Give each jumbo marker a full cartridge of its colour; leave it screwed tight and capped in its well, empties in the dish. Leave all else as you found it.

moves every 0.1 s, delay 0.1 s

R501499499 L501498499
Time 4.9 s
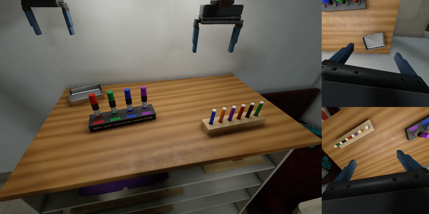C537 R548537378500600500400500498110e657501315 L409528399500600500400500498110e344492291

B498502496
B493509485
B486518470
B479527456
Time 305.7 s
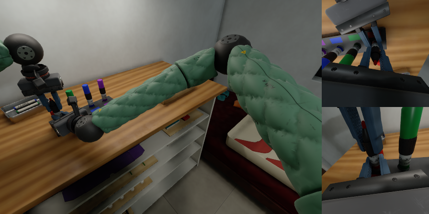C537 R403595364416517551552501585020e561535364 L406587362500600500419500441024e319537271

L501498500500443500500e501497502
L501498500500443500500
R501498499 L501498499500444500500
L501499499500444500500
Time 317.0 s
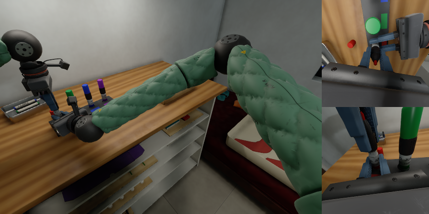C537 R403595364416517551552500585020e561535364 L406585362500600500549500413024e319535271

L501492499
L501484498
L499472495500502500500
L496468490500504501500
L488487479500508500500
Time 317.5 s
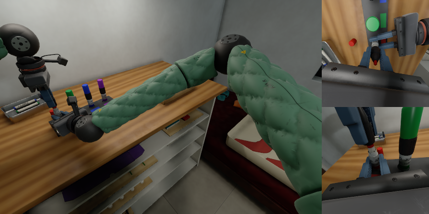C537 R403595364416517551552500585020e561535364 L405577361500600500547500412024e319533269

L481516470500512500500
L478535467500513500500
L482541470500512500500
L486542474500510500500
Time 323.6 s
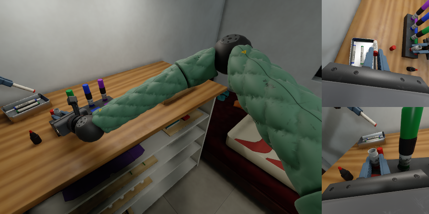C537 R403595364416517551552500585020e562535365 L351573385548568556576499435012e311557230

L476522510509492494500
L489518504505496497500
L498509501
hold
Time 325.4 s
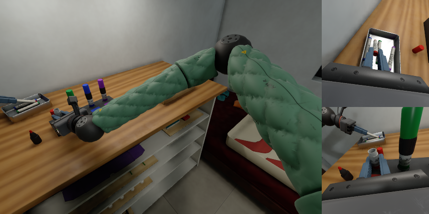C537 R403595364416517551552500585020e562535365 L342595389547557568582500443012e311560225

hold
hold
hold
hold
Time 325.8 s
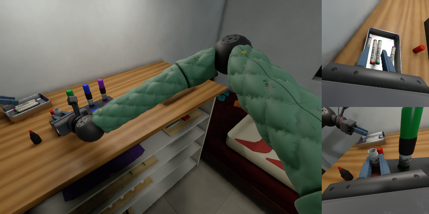C537 R403595364416517551552500585020e562535365 L342596389547557567582500443032e312560226

L501493499
L501484499
L503470499
L505455500500501501500
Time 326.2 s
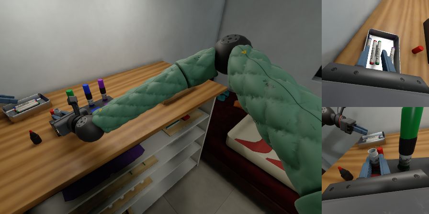C537 R403595364416517551552500585020e562535365 L342592389547557567582499443032e312559225

L513448501499502502500
L524448504497503502500
L539457508496505503500
L552472511494506504500
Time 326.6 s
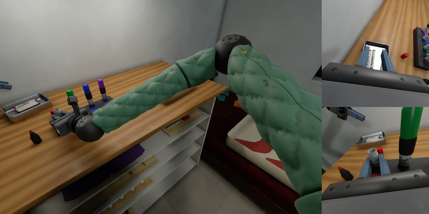C537 R403595364416517551552500585020e562535365 L349572391547560564581500441032e312556233

Re497503500 L560486512493507505500e503480542
L563495512494508506500e505478543
L568498512494509507500e508473549
L568501513493508507500
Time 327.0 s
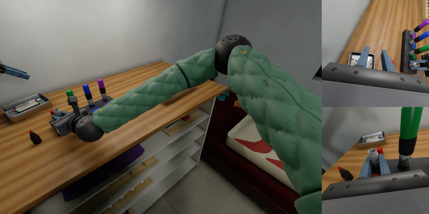C537 R403595364416517551552500585020e562535365 L374567396549569553574500432032e313547249

L564501512493508506500
L564501512494508506500
L565501512494508507500e520474556
L563501512495508507500e523473555
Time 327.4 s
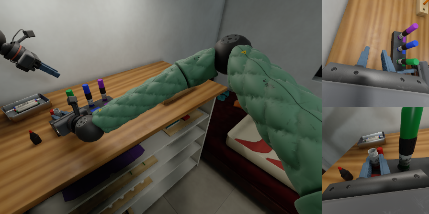C537 R403595364416517551552500585020e561535364 L401569402547579540566500424032e319536270

L564500513495508507500e527473556
L563500512495508507500e531476557
L564500512495508507500e535478558
L563500513495507507500e539478557
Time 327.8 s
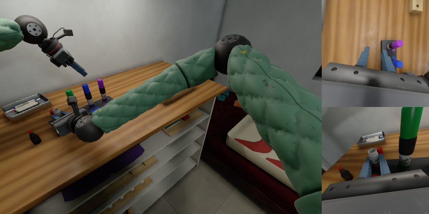C537 R403595364416517551552500585020e561535364 L427570407542586529556500417032e331525292

L564501513495508508500e544478557
L563500513496508508500e548480556
L561500512496508508500e549484552
L563500513497508508500e554486552
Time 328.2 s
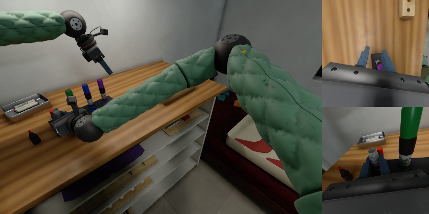C537 R402595364416517551552500585020e561535364 L453571413535592518546500411032e350515314

L561501513497507508500e557488549
L563500513497508508500e561489547
L563499513497508508500e563492544
L562500513498508509500e566495541
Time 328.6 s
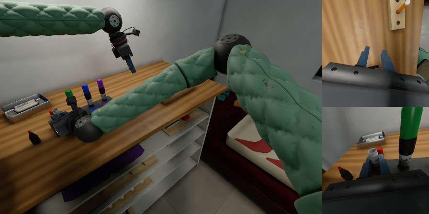C537 R402595363416517551552500585020e560535364 L476571419526596510537500407032e368509328

L562500513498508509500e570497539
L563500514498508509500e573500536
L561500514498507508500e573502531
L560501513499507508500e574505527
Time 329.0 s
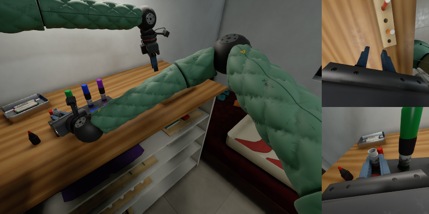C537 R402595363416517551552500585020e560535364 L502572425514599504526500403032e396505343

L556505512499507508500e572509523
L553510511499507508500e570514520
L539515509500505506500e553517515
L523516505
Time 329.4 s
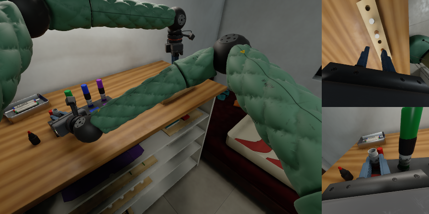C537 R402595363416517551552500585020e559535363 L525575430503600500516499401032e424506352

L508512501500501501500
L501505499
hold
hold
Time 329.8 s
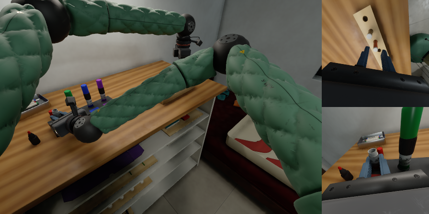C537 R402595363416517551552500585020e559535363 L531581432500600499513499401032e432509354

hold
L499504498501500500500
L498510497
L498515497
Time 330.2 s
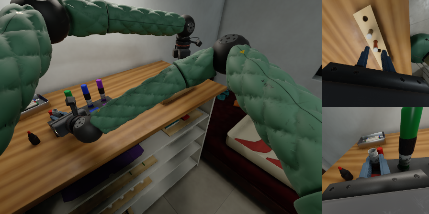C537 R402595363416517551552500585020e559535363 L530583432500600500513500401032e431510355

L500515499
L501509499
hold
hold
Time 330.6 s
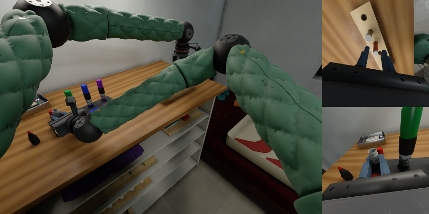C537 R402595363416517551552500585020e559535363 L530587431500600500513500401032e430512355

hold
L501499499500500500475
hold
hold
hold
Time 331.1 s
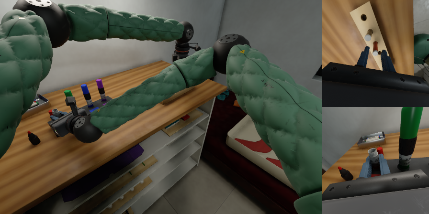C537 R402595363416517551552500585020e559535363 L530587431500600500513500401016e430513355

hold
hold
L500497499
L500491499
L501483499e507498500
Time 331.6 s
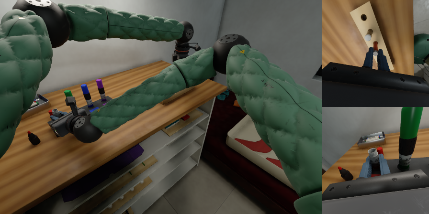C537 R402595363416517551552500585020e559535363 L530586431500600500513500401012e430512355

L501470498e508492498
L500458497500501500500e506488496
L496452493500503500500
L490454487500506500500
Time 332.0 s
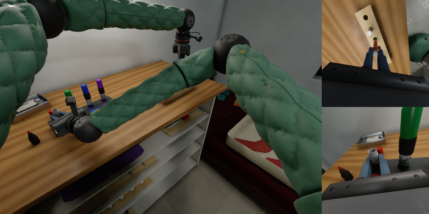C537 R402595363416517551552500585020e559535363 L529571430500600500511500401012e430504352

L482459477500512500500
L474466468500517500500e468487489
L467476458500522500500e457491487
L462487452499525501500e450498486
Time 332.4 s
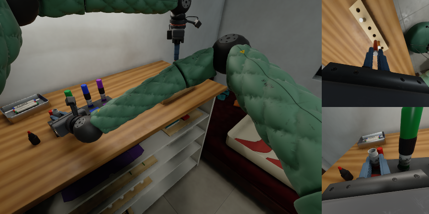C537 R402595363416517551552500585020e559535363 L521558420500600501492501400012e420498348

L461496451499526501500e449505486
L461499450499527500500e448508484
L459500450499527500500e448511483
L457499452499527501500e448513481
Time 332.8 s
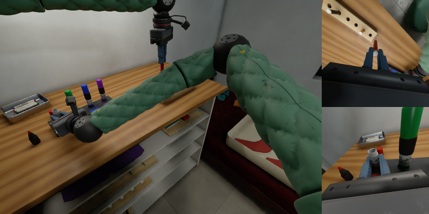C537 R402595363416517551552500585020e559535364 L502556398500600501451501413012e391497337

L455499455499528501500e448515479
L451500458499529500500e447518476
L449499463499528500500e448520473
L446499465499529500500e448522470
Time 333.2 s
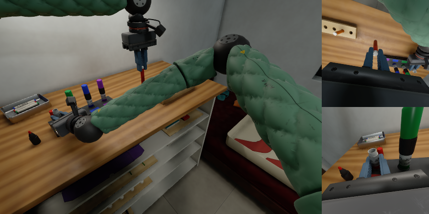C537 R402595363416517551552500585020e560535364 L482556381501600501420501439012e369502326

L443500469499529501500e449525468
L442499474499528501500e451526466
L440500479499528501500e453528464
L439499483500528500500e456528461
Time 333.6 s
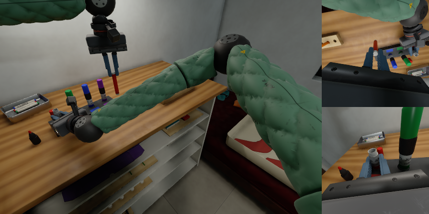C537 R402595364416517551552500585020e560535364 L458556370500600500403501476012e348511310

L438499487500528500500e459528460
L437499489500527501500e463528460
L438500491500526501500e468527461
L440500492500526501500e471526461
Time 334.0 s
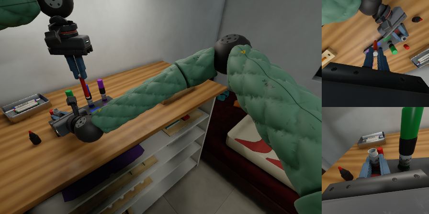C537 R402595364416517551552500585020e561535364 L431556365501600500401501516012e331522292

L444502492500524501500e475525463
L449506492500522501500e479524466
L459513494500517501500e484522473
L471518496500513500500e489518480
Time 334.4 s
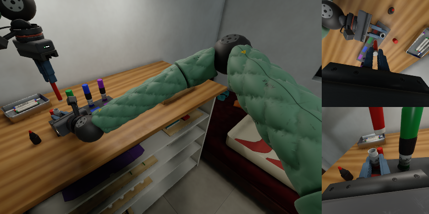C537 R403595364416517551552500585020e561535364 L410559363500600500411500546012e322531277

L485517497500507500500
L496512498
L501506499500500501500
hold
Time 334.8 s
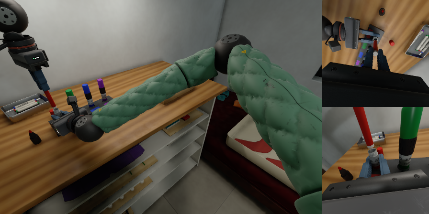C537 R403595364416517551552500585020e561535364 L406565362501600500414500551012e320534273

hold
hold
L501502499
L502507499500501500500
L502516499
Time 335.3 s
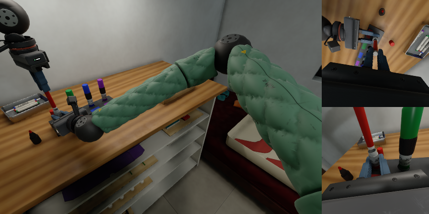C537 R403595364416517551552500585020e561535364 L406567362500600500414500551012e320535273

L501524498
L501531498
L501537499
L501537499
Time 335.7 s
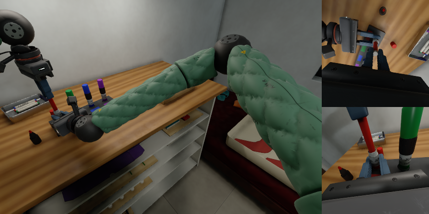C537 R402595364416517551552500585020e561535365 L406576362500600500415500552012e319539273

L501532499e499508500
L501525498e500505501
L501518498
L501512498
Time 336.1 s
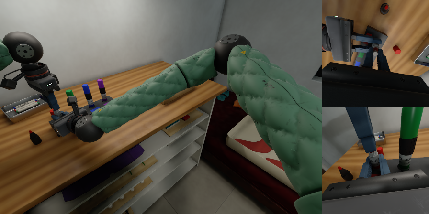C537 R403596364416517551552500585020e561535365 L406587362500600500415500552013e319541272

hold
hold
L501505499
L501501499
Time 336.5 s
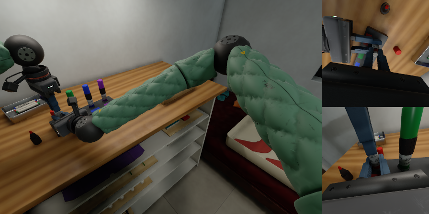C537 R402596364416517551552500585020e561535365 L406587362500600500415500552012e319542272

L501498499
L501496499
L501495498
L501495498
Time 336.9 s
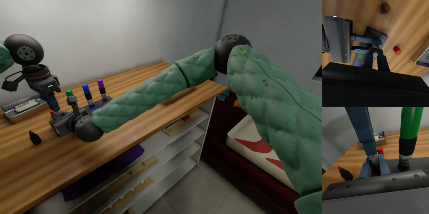C537 R403595364416517551552500585020e561535364 L406587362500600500415500552012e319541272

hold
hold
L501497499499500500528
hold
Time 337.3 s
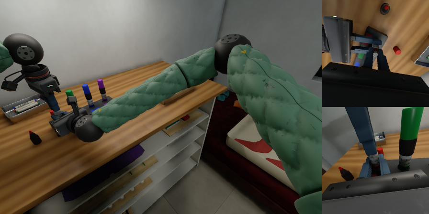C537 R403595364416517551552500585020e561535364 L406587362500600500415500552014e319541272

hold
hold
L501497499
L501489499
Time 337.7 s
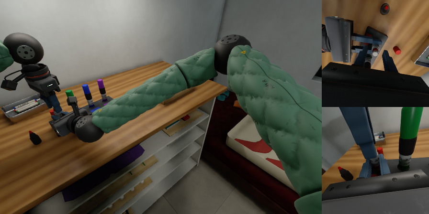C537 R403596364416517551552500585020e561535364 L406586362500600499415500552040e319541272

L500481498501496500500
L497476493501481500500
L494477488500464500500e497496490
L491484484500453500500e496499486
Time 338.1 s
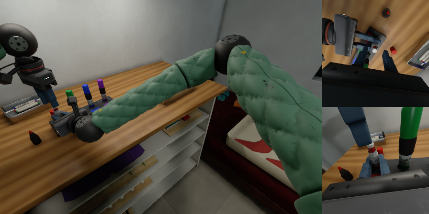C537 R403596364416517551552500585020e561535364 L405579360500600500407500536040e319540271

L490494483500449500500e495504484
L490502483500449500500e495507484
L491504483500448500500e495509484
L491505483500448500500e494510482
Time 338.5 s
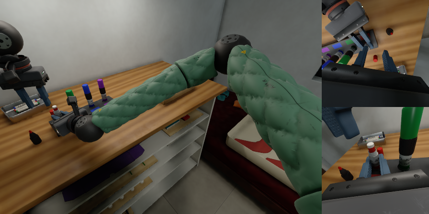C537 R403595364416517551552500585020e561535364 L400577354500600500407500464040e316541263

L490507483500447500500e495509482
L490508483500448500500e495509481
L490511483500447500500e495510480
L491515483500449500500
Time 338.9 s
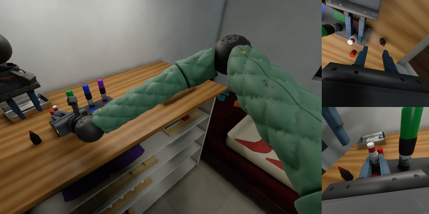C537 R403596364416517551552500585020e561535365 L395582346500600500468500405040e314546252

L491517484500452500500
L494518489500465500500
L497516493500480500500
L500509497500492500500
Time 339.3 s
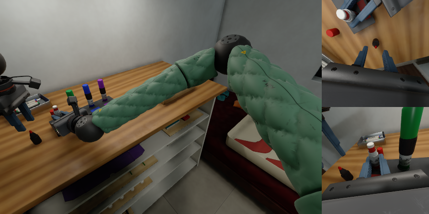C537 R403595364416517551552500585020e561535365 L392590341500600500519500402040e312550246

hold
L501499499
hold
L501500499
L501506499
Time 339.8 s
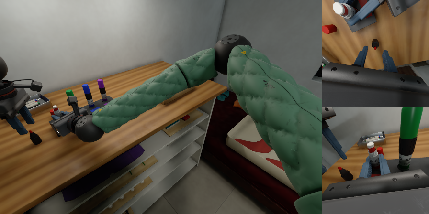C537 R403596364416517551552500585020e561535365 L392591341500600500521500402040e312550245

L501514499
L501524499
L501531500
L501528499
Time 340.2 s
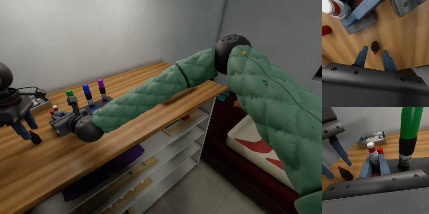C537 R403596364416517551552500585020e561535365 L392601341500600500521500402040e312552245

L501520499
L501509499
hold
hold
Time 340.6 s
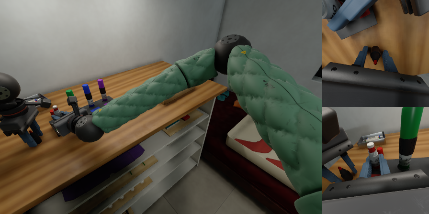C537 R403596364416517551552500585020e561535365 L392607341500600500521500402040e312553244

hold
L501499499500501500460
hold
L500498499500500500500
hold
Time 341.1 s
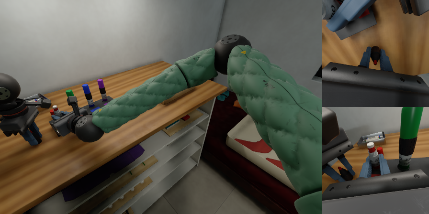C537 R403596364416517551552500585020e561535365 L392607341500600500520500402024e312553244

L501493500
L502485500
L504471504500499500500
L509456511500496500500
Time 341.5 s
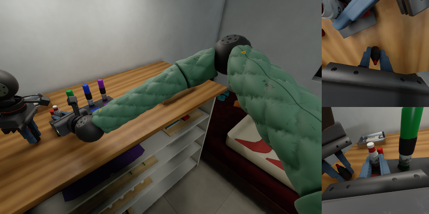C537 R403596364416517551552500585020e561535365 L393601342500600500521500402024e312552245

L514448519500493500500e506479531
L518447525500492500500e510473540
L521448530500490500500
L523455532500489500500
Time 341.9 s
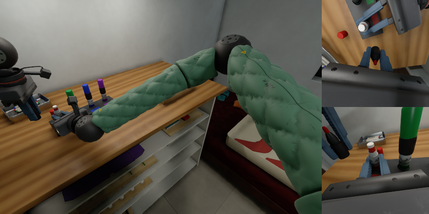C537 R403595364416517551552500585020e561535365 L399580352500600500532500405024e315542260

L521472530500490500500
L515500521500493501500
L509516512501495500500
L504517504501498500500
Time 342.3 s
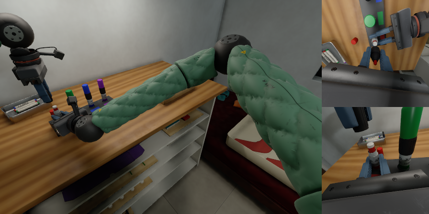C537 R403595364416517551552500585020e561535364 L405577362500600500543500410024e319537272

L501510500
hold
hold
hold
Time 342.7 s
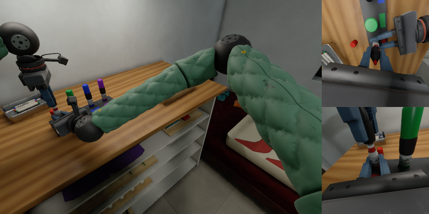C537 R403595364416517551552500585020e561535364 L406580362500600500543500410024e319538272

hold
L501501498
L502505498
L502508498
L501510499e500501501
